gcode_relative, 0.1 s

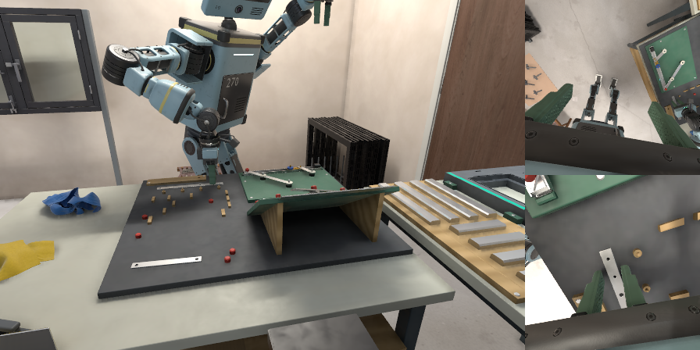R 286 -476 37, 0 0 -100, 57 -82 0, 26. L 483 16 556, 0 0 -100, 0 -100 0, 110. Base. Camera 900 -1250 445, -44 82 -38, 88 47 0

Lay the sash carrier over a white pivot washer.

T1 G91 G1 X-3.3 Y-3.2 Z2.1 A0.0 B0.0 C-8.2 S26.0
